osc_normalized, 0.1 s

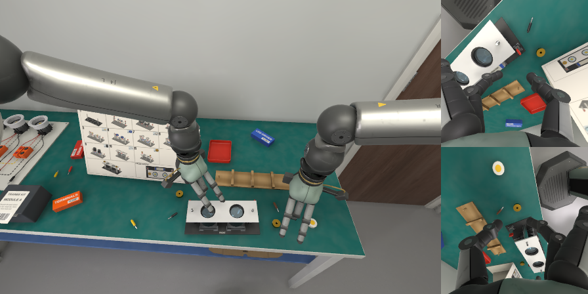R 422 -220 955, 0 0 -100, -94 34 0, 42, tips 0 -31 145, 23 102 129, 0 29 147, -23 102 129. L 490 84 949, 0 0 -100, 69 73 0, 42, tips 0 31 145, 23 -102 129, 0 -29 147, -23 -102 129. Base. Head 0 48. Camera 134 -1 1531, 67 0 -74, 0 -100 0

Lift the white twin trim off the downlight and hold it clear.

[0.001, -0.002, 0.002, 0.003, 0.003, -0.006, 0.33, 0.000, 0.000, 0.000, 0.000, 0.000, 0.000, 0.000, 0.000, 0.000, 0.000, 0.000, 0.000, -0.054, -0.081, -0.002, 0.001, 0.001, -0.211, 0.33, 0.000, 0.000, 0.000, 0.000, 0.000, 0.000, 0.000, 0.000, 0.000, 0.000, 0.000, 0.000, 0.000, 0.000, 0.000, 0.000, 0.000]
